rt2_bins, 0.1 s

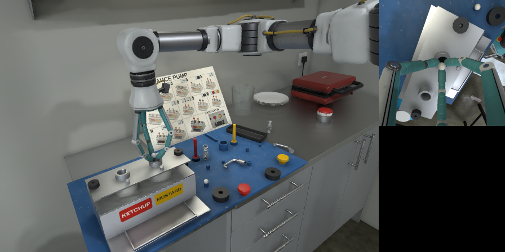R 490 -371 166, 0 0 -100, -45 89 0, 11, tips 0 -12 199, 10 6 199, -10 6 198. Base. Camera 381 203 525, 1 -90 -43, -100 2 -6

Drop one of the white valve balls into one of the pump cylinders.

0 128 128 128 128 128 128 255 128 128 128 128 128 128 128 129 129 128 128 128
